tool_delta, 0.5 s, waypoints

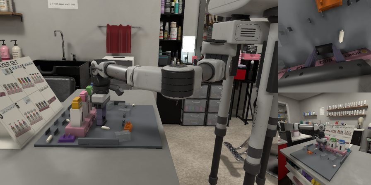R -150 352 842, -1 100 0, -12 0 -99, 50. Base. Camera 379, 1 26 96, 100 -2 0

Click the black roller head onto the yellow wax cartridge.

R500500483500500500488 B500500500
